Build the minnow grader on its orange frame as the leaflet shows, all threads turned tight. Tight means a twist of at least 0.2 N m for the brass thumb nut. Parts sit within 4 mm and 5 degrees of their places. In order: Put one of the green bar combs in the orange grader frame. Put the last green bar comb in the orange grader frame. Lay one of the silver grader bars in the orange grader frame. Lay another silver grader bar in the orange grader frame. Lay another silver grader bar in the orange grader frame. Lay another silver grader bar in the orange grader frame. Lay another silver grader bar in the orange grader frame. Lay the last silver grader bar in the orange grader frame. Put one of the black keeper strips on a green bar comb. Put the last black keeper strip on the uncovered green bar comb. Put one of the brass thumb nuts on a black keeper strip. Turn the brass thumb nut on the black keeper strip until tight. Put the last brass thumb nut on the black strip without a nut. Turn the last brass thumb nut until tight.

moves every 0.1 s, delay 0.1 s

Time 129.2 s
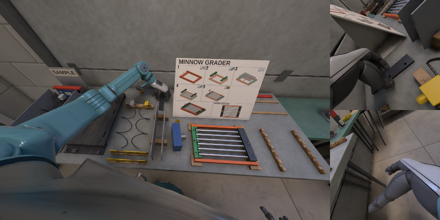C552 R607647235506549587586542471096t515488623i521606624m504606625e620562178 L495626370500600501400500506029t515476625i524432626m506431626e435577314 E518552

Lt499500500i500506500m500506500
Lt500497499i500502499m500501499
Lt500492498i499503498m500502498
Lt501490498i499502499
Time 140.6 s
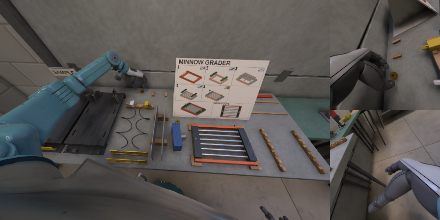C552 R607647235506549587586542471096t515488623i521606624m504606625e620562178 L460617387499600500411499454037t515479624i524427626m507427625e412566313 E518552

L503519501e507504501
L500514501e504504500
L500508500e502503499
L500503500
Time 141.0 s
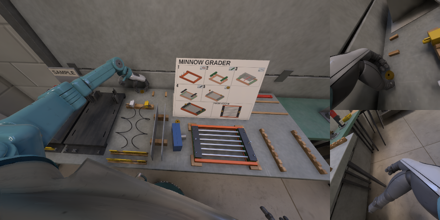C552 R607647235506549587586542471096t515488623i521606624m504606625e620562178 L462625388499600500411499454037t515479624i524427626m507427625e416568314 E518552

hold
hold
Lt500497500i500504500m500503500
Lt500495500i500506500m500505500
Lt500495500m500505500
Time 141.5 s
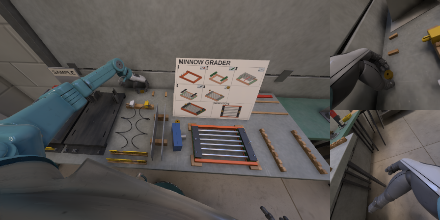C552 R607647235506549587586542471096t515488623i521606624m504606625e620562178 L462626388499600500411499454034t515478624i524429626m507428625e416568314 E518552

Lt500495500i500506500m500506500
Lt500496500i500506500m500505500
Lt500496500i500506500m500506500
Lt499500500i500501500m500506500
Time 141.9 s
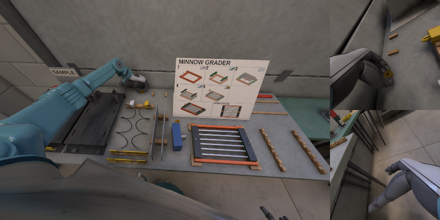C552 R607647235506549587586542471096t515488623i521606624m504606625e620562178 L462626388499600500411499454022t515473625i524436626m507435626e416568314 E518552

Lm500503500
Lt500493498i499504498m500502498
Lt501486496i499507498m499504497
L500499500t501489497i499506498m499503498
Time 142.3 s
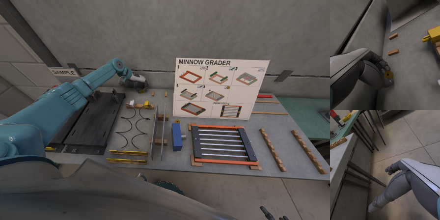C552 R606647235506549587586542471096t515488623i521606624m504606625e620562178 L462626388499600500411499454021t515473624i524437625m507437625e416568314 E518552

L500493500t501489498m500504499
L500484499501500499500t501489497i499506498m500505498
L500474495503500499500
L499468489506500499500
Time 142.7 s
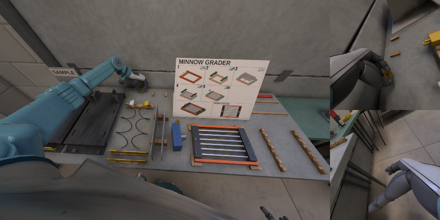C552 R606647235506549587586542471096t515488623i521606624m504606625e620562178 L462621388500600501411501454019t515471624i524438625m506437625e415567313 E518552

L498467480511500499500t501488497
L497469472515500498500i499507498
L498470467517501497500t502486496m500506498
L499471467517501497500t502484496i499508498m500507498
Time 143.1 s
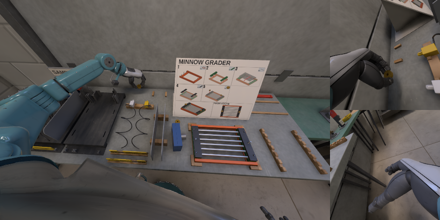C552 R607647235506549587586542471096t515488623i521606624m504606625e620562178 L461608380502598519411510455019t515471624i524438625m506437625e399564305 E518552

L500472469515501497500
L500476472513501497500
L500482479510501498500m499507497
L500488486507501499500
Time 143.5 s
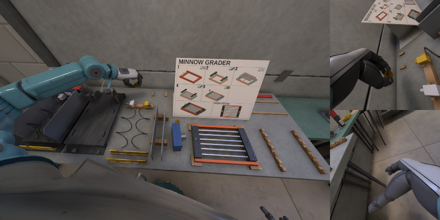C552 R607647235506549587586542471096t515488623i521606624m504606625e620562178 L460596368505592540412523459018t515471624i524438625m507437626e384557293 E518552

L500494494
L501498498501500499500
Lt501490497i498506498m500505498
hold
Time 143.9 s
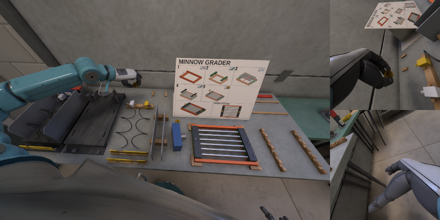C552 R606647235506549587586542471096t515488623i521606624m504606625e620562178 L461594366507590544412526461018t515471624i524438625m506437625e381554290 E518552

B500499500
B499495500
L500500500 B498486500
B497476500
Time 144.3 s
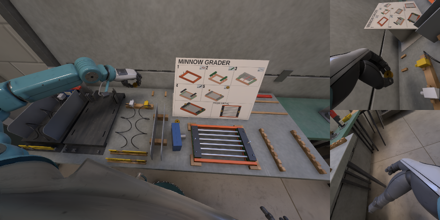C552 R607647235506549587586542471096t515488623i521606624m504606625e620562178 L461594365507590544412526461019t515472624i523438625m506437625e381554290 E519552

B497466500
Lt502488497 B496458500
B494450501
Lt502487497i499507498 B493444501
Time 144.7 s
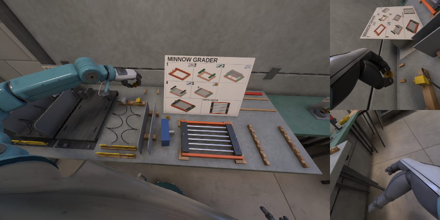C552 R607647235506549587586542471096t515488623i521606624m504606625e618562179 L460594366507590544412526461019t515472624i523438625m506437625e379554291 E519552

Lt501487497 B493439500
Lm500505498 B493436500
B493434500
Lt501486496m500506498 B493433501
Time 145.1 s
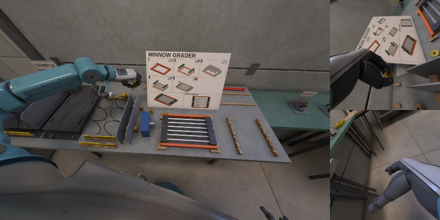C552 R606647235506549587586542471096t515488623i521606624m504606625e617562179 L460594366507590544412526461019t515471624i523438625m506437625e377554291 E518552

Li499508498 B492434501
B492436500
B493440500
B494446500
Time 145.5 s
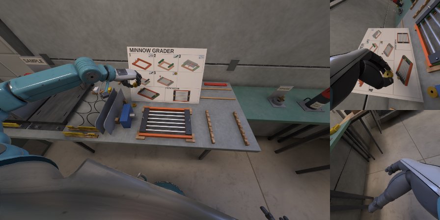C552 R606647235505549587586542471096t515488623i521606624m504606625e617562179 L460594366507590544412526461019t515471624i524438626m506437625e378554291 E518552

B495453501
B496460500
B496468500
B497477500
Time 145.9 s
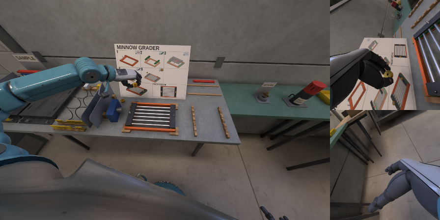C552 R606647235505549587586542471096t515488623i521606624m504606625e618562179 L460594366507590544412526461019t515471624i524438626m506437625e379554291 E518552

B499487500
hold
hold
hold
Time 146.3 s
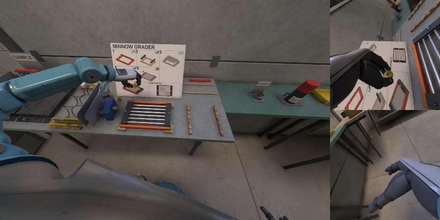C552 R606647235505549587586542471096t515488623i521606624m504606625e620562178 L460594366507590544412526461019t515471624i524438626m506437625e381554290 E518552

hold
hold
hold
hold
L506502496499499499500
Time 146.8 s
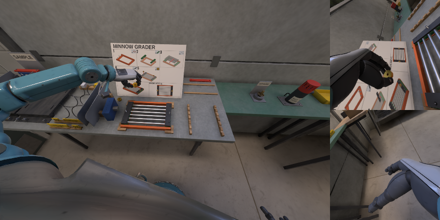C552 R607647235506549587586542471096t515488623i521606624m504606625e620562178 L460594366507590544412526461019t515471624i524438626m506437625e381554290 E518552

L514504492497497498500
L524507487494494497500
L532509483493492497500
L538511479491491497500
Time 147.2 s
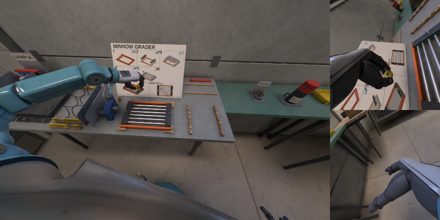C552 R607647235506549587586542471096t515488623i521606624m504606625e620562178 L466596362507591540414526456019t515471624i524438626m506437625e383557291 E518552

L540512478490490497500t501485496i499509497m500507497
L542512477488490498500
L542512477487490499500
L541512478487489500500
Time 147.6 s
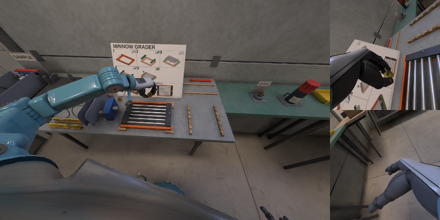C552 R607647235506549587586542471096t515488623i521606624m504606625e620562178 L483601353506596527423521440018t515471624i524438625m507437625e394570298 E518552

L540512479487489501500
L536511481488491501500
L531510483489492502500
L523507488492494502500t502489497i498506498m499504498
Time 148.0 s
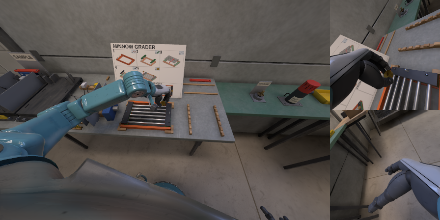C552 R606647235506549587586542471096t515488623i521606624m504606625e620562178 L499606343503600509433508427018t515471624i525439625m507437625e413581304 E518552

L516504492495496501500
L508502496497498501500
hold
L499500500500500500500
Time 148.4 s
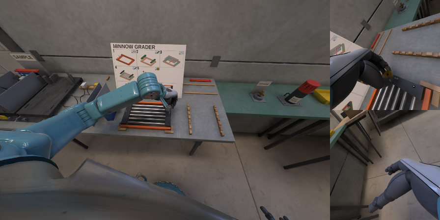C552 R606647235506549587586542471096t515488623i521606624m504606625e620562178 L506608339500600500438500422019t515471624i524438625m506437625e423584307 E518552

L499500500
L500501500
L500506500499500498500t502488497i499507498m500505499
L499511500499500497500
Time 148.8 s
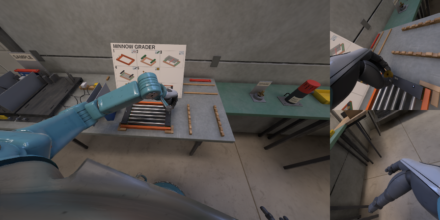C552 R607647235506549587586542471096t515488623i521606624m504606625e620562178 L506609339500600500438500422019t515471624i524438625m506437625e423584307 E518552

L498513500499501497500t502487496m500505498
L499512500499501498500i499508498
L500510500
L501508500m500506498
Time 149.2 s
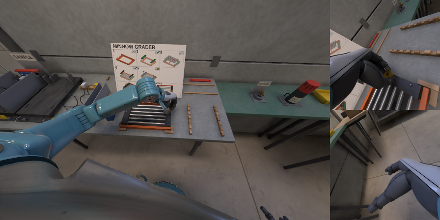C552 R607647235506549587586542471096t515488623i521606624m504606625e620562178 L506614339504600498437501422019t515471624i524438626m506437625e420586304 E518552

Li498508497
L500501500
hold
hold
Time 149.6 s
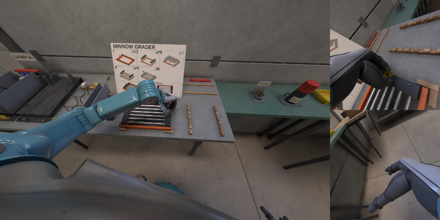C552 R607647235506549587586542471096t515488623i521606624m504606625e620562178 L506616339504600498437501422018t515471624i524438625m506437625e420586303 E518552

L500502500500499499500
L500504500
L499505500t501485496
L500504500500502500500i499508497
